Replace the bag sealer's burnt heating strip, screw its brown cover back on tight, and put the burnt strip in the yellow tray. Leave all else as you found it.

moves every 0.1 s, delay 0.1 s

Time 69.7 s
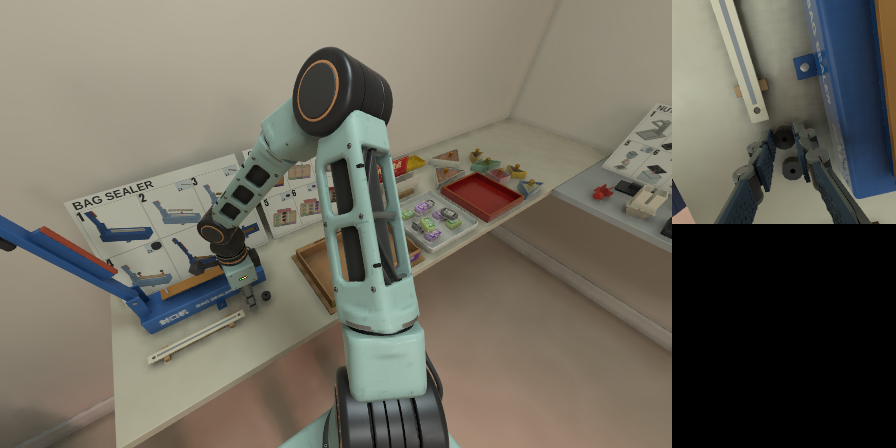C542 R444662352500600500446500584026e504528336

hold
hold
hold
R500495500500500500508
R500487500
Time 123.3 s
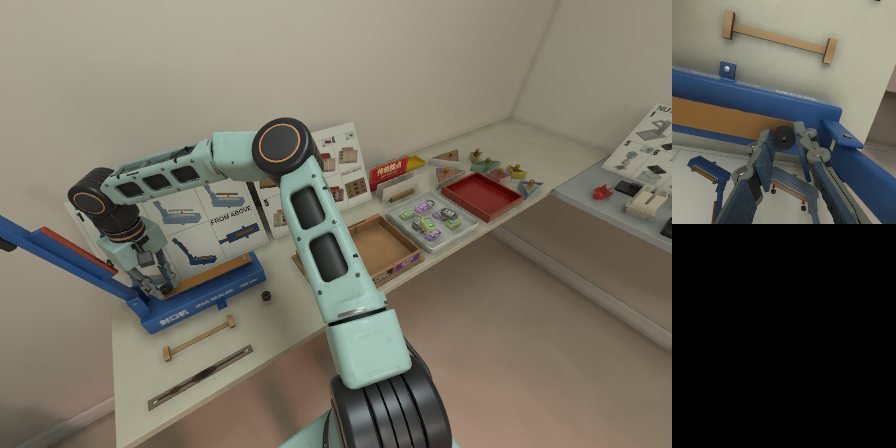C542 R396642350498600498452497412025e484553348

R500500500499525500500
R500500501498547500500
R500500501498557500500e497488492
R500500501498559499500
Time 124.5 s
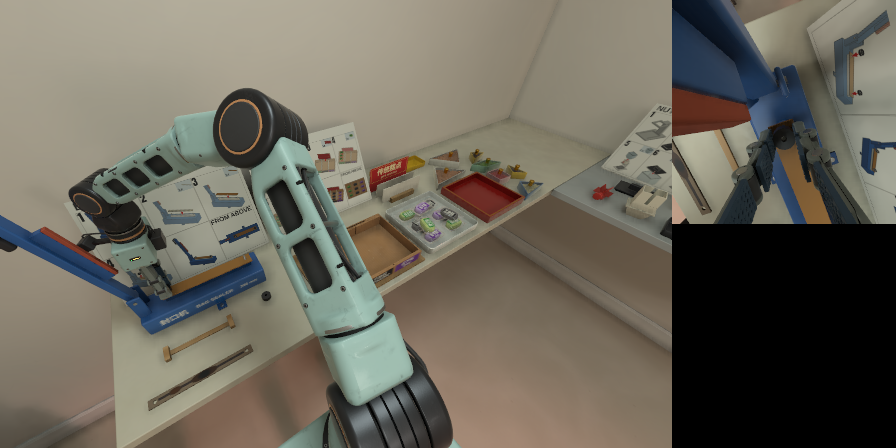C542 R396642350497600499464500593025e478539336

R500500501498559499500
R501500501498560500500
R501500501497559500500
R500500501497560500500
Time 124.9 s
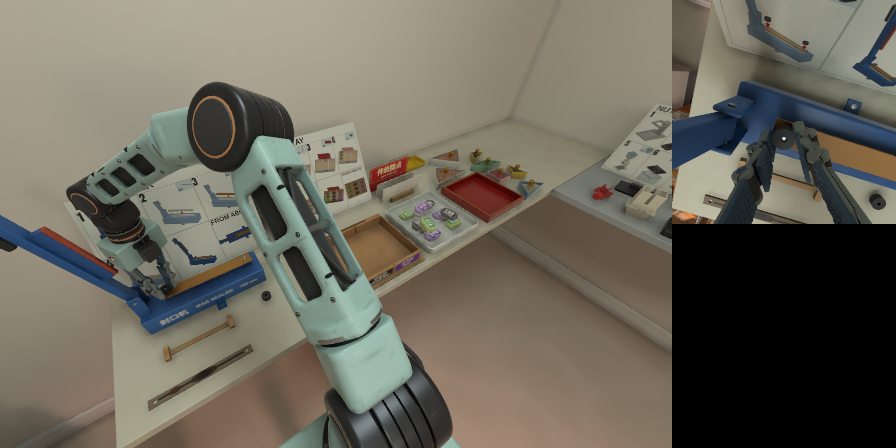C542 R396642350497600499559503581025e474534328

R500500501498560499500
R500500501498560499500e493494487
R500500501498559500500
R500500501499556499500
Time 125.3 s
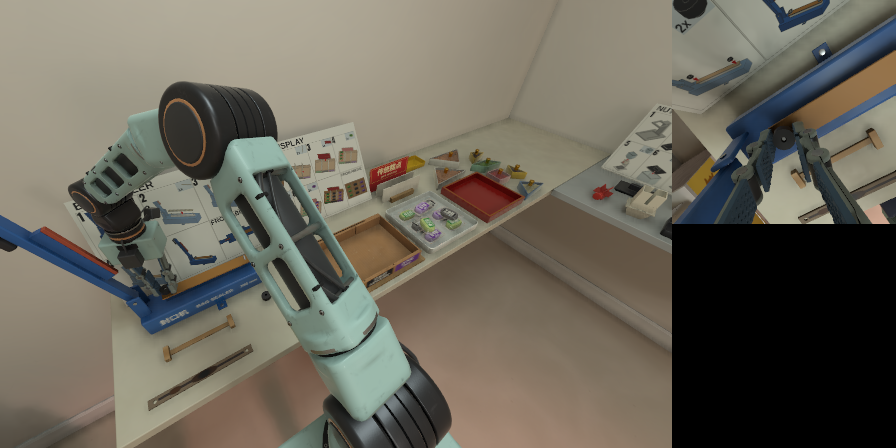C542 R396642350497600498600503504024e470531322

R500500501500535499500
hold
R500499501500502500500
hold
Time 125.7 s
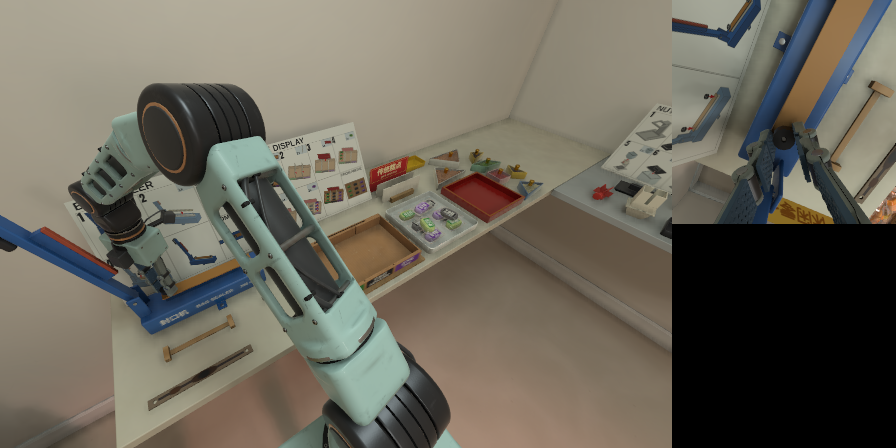C542 R396642350497600498596502473024e468530320

R500499501500499500510
R500499501500499500509
hold
hold
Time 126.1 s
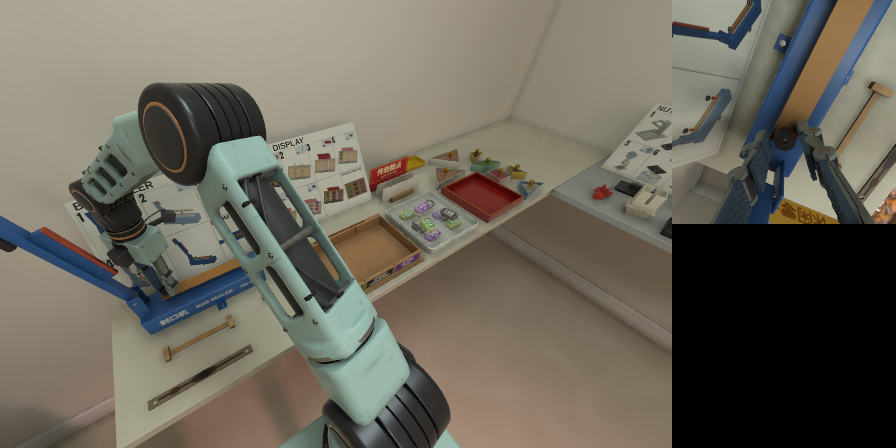C542 R396642350497600498596502473034e469530319

R499501499500496500500
R500501499501477500500
R500500500502457500500e508504512
R501500500502447501500
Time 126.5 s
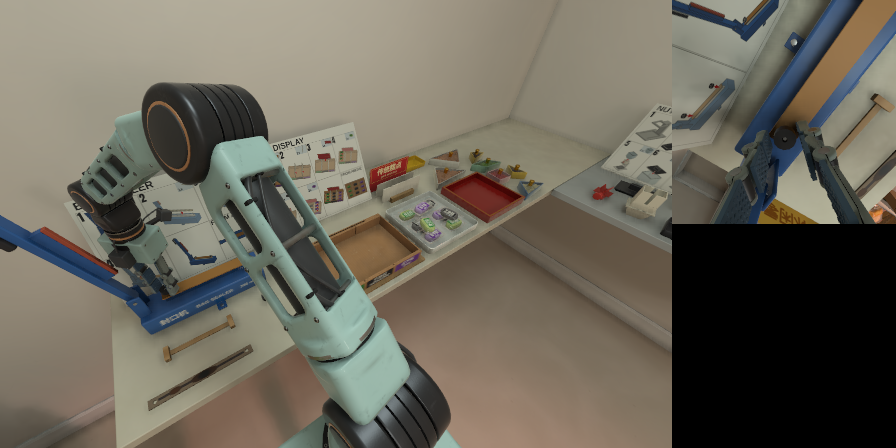C542 R396642350497600499600503506034e470531322

R500500500501446501500
R500500500501446500500
R500500500502446500500
R500501500502445501500
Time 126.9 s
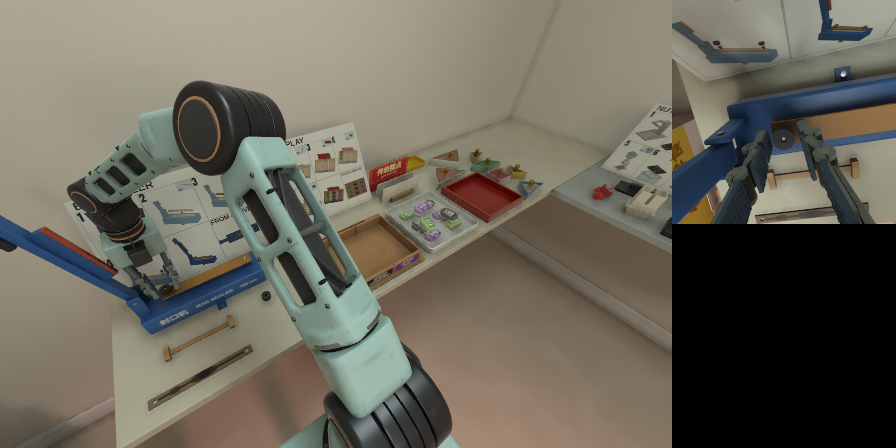C542 R396642350498600498572503570034e473533326

R500500499501445501500e509509516
R500500500501445500500
R500500501502446500500
R500501500502446501500
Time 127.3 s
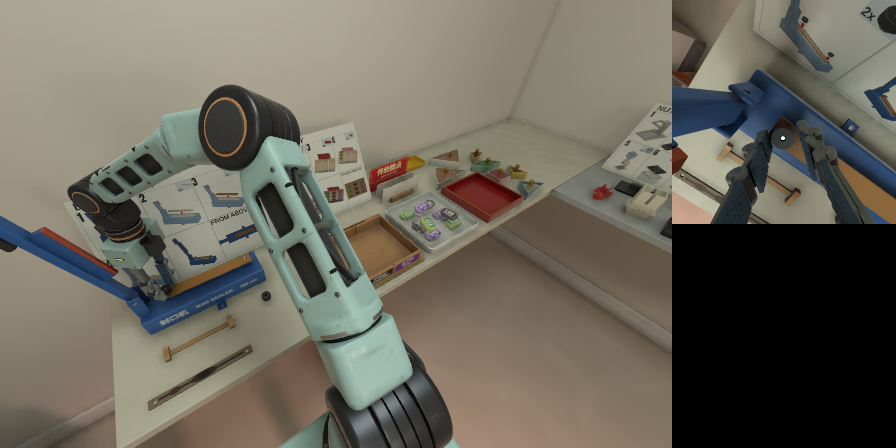C542 R396642350498600498498502600034e476536332

R500500499501446501500e508511514
R500500500501446500500
R500500500502445501500
R500500500502446501500e507512513
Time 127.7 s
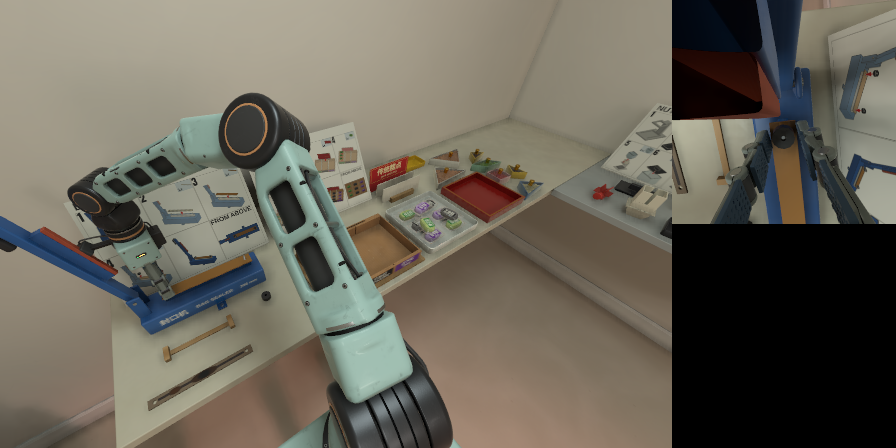C542 R396642350498600498426499567034e479541338

R501500500502445501500
R500501500501445500500
R500501499501445500500
R500500500502446501500e505513510
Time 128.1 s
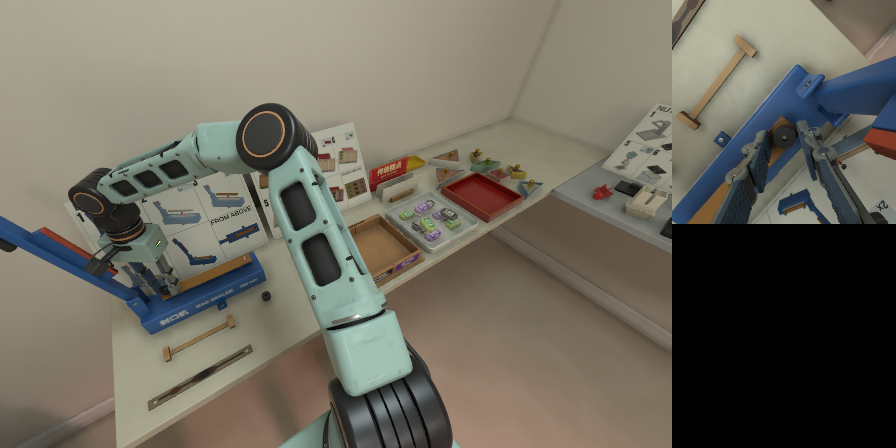C542 R396642350498600498402498481034e482547344

R500500500502450501467
R500500500501468501500
R499500500500489500500
hold
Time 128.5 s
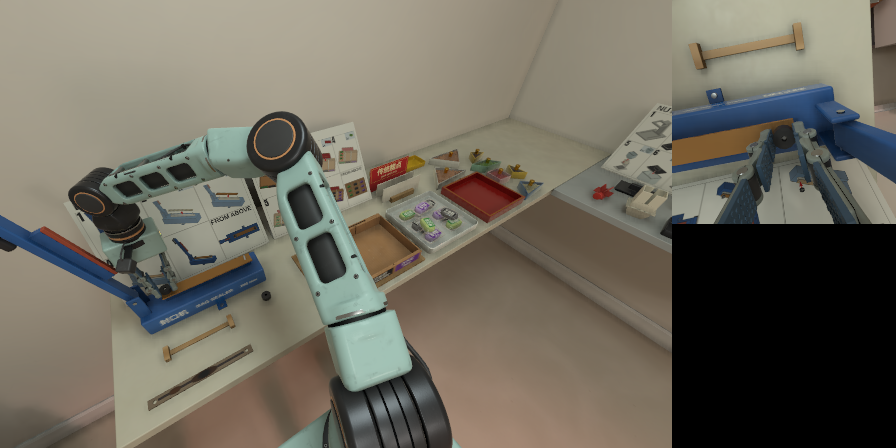C542 R396642350497600498422497438024e483550346

R501500500500500500500
hold
R501500500500504500500
R501500500499525500500
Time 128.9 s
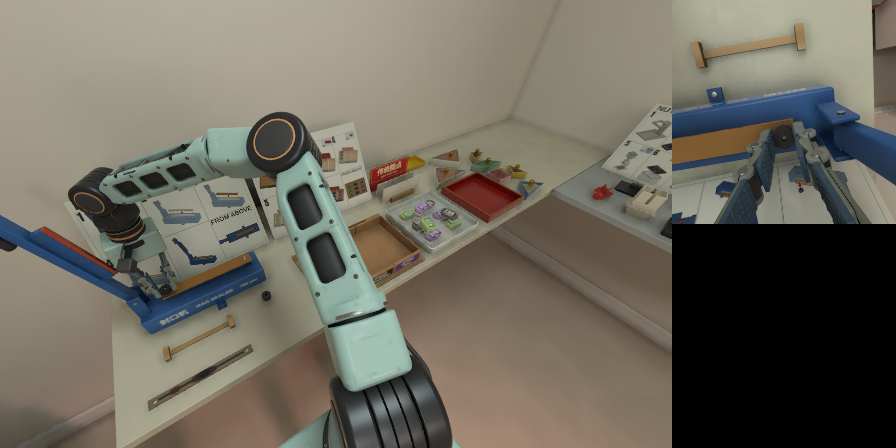C542 R396642350497600498422497438023e483550346

R500500500498548499500e497490493
R500500500498558499500
R500500500498560499500
R500500500498560499500e495488489
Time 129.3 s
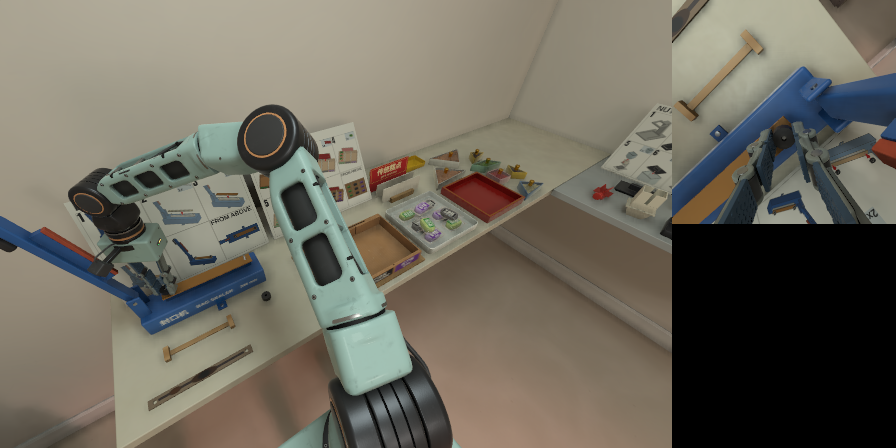C542 R396642350497600498400497503023e482547344

R500500500498559499500
R500500500498559499500
R500500500498559499500
R500500500498560499500e492491488
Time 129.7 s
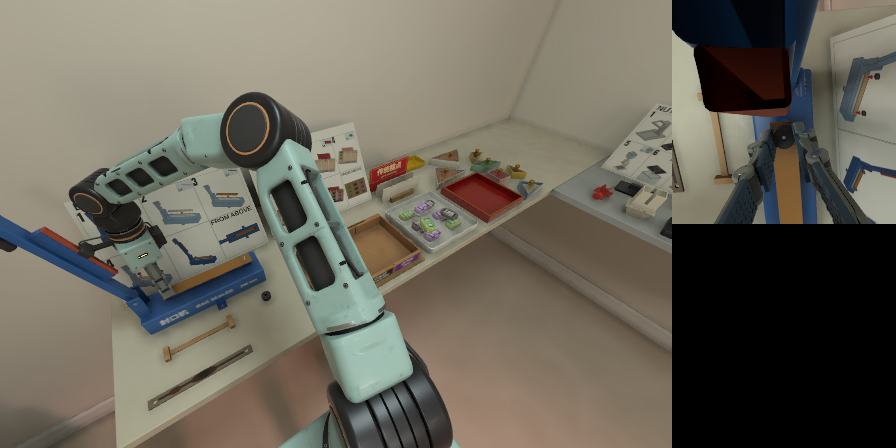C542 R396642350497600499439499579023e479541338

R500500501498560499500
R500500501497559499500
R500500501497560499500
R499500501497559499500
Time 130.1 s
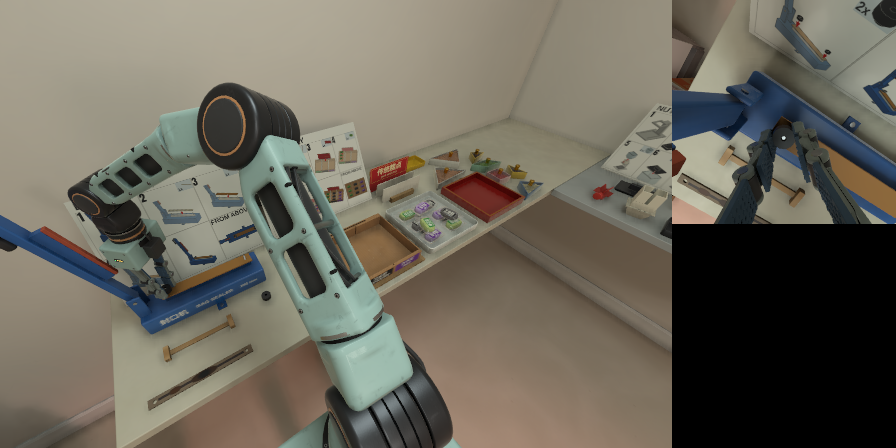C542 R396642350497600499524502597023e476536332

R499500501497560499500
R500500501498561500500e493494488
R500500501498557500500
R500500502499536500500
